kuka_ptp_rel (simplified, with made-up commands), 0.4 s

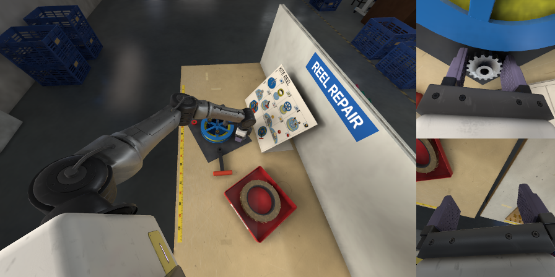R joints 104 72 -94 125 99 -95 53, 400 -340 361, 0 0 -100, 0 -100 0, 94. L joints 65 32 -90 61 77 -68 -31, 613 275 23, 0 0 -100, 89 46 0, 54. Torso joints 408. Head 52 60. Camera 200 53 740, 30 39 -87, 79 -61 0

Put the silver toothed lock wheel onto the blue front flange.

R: PTP_REL {A1 -0.02, A2 -0.05, A3 -0.01, A4 -0.01, A5 -0.01, A6 0.05, A7 0.04}
L: PTP_REL {A1 0.87, A2 0.88, A3 0.26, A4 1.80, A5 0.03, A6 -1.17, A7 0.71}
L: GRIP(43.0)
